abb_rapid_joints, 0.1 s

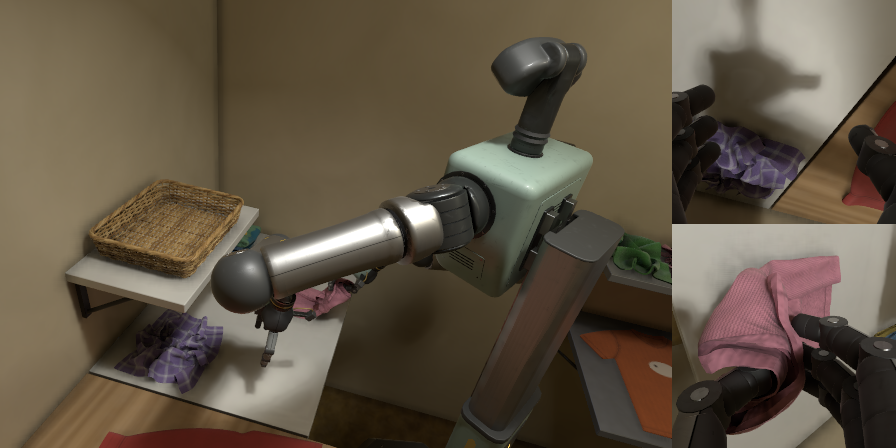R joints -6 14 -41 110 -1 -57 11, 441 31 923, 51 36 -78, 64 44 63, 1, tips 0 -8 144, 23 14 146, 0 11 150, -23 14 146. L joints 61 71 -97 122 -62 -37 96, 373 357 947, 17 12 -98, -77 63 -6, 95, tips 0 57 145, 23 -55 146, 0 -55 146, -23 -55 146. Torso joints 927. Base. Camera -250 872 1833, 56 -64 -53, -69 -71 13
T_ROB_R: MoveAbsJ [-6.1,14.4,-41.4,110.0,-0.6,-57.3,11.1], vmax, fine, tool0;
T_ROB_R: g_MoveTo 1.0;
T_ROB_R: Set_thumb [0.0,-7.6,144.3];
T_ROB_R: Set_index [23.0,14.2,146.4];
T_ROB_R: Set_middle [0.0,11.1,149.6];
T_ROB_R: Set_ring [-23.0,14.1,146.3];
T_ROB_L: MoveAbsJ [61.0,70.6,-96.6,122.0,-62.4,-37.3,96.0], vmax, fine, tool0;
T_ROB_L: g_MoveTo 94.9;
T_ROB_L: Set_thumb [0.0,57.2,145.0];
T_ROB_L: Set_index [23.0,-55.4,146.4];
T_ROB_L: Set_middle [0.0,-55.5,146.4];
T_ROB_L: Set_ring [-23.0,-55.4,146.4];
Set_torso [926.7];
Set_base [0.0,0.0,0.0];

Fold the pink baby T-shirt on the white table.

T_ROB_R: MoveAbsJ [-4.0,11.6,-40.1,109.3,-3.4,-62.8,11.7], vmax, fine, tool0;
T_ROB_R: g_MoveTo 0.0;
T_ROB_R: Set_thumb [0.0,7.3,136.5];
T_ROB_R: Set_index [23.0,13.7,146.4];
T_ROB_R: Set_middle [0.0,-6.6,142.6];
T_ROB_R: Set_ring [-23.0,13.7,146.6];
T_ROB_L: g_MoveTo 95.6;
T_ROB_L: Set_thumb [0.0,57.5,145.0];
T_ROB_L: Set_index [23.0,-55.5,146.3];
T_ROB_L: Set_middle [0.0,-55.9,146.3];
T_ROB_L: Set_ring [-23.0,-55.3,146.1];
